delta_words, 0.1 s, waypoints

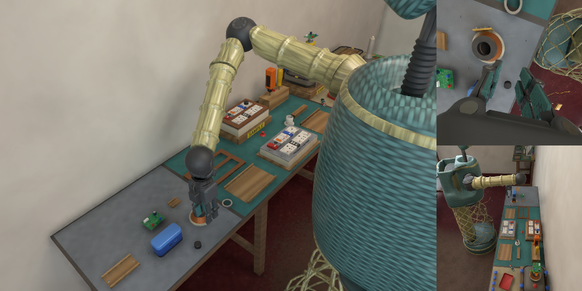R -88 832 720, 1 100 2, 74 1 -68, 38. Camera 933, -3 61 79, 100 6 0

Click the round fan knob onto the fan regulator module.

R left 38 down 17 near 58 cw 1
